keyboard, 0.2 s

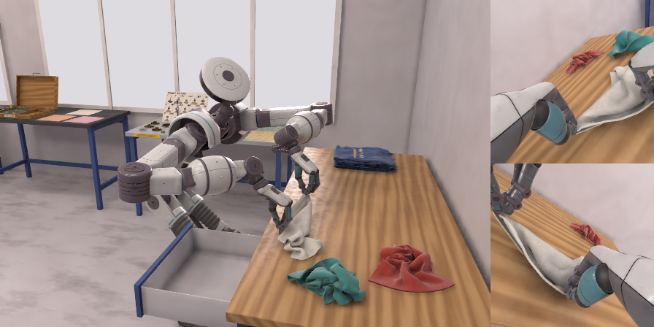R 139 732 1464, 4 100 -2, 89 -4 -45, 0, tips 20 50 153, 31 59 154, 6 65 154. L 260 664 1645, 0 100 0, -82 0 57, 0, tips 20 -53 151, 26 -65 153, 4 -67 154. Base. Camera 1587, 0 31 95, 100 0 0

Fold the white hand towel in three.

R> d10 r20 s2 q2 L> d6 r9 w5 q2
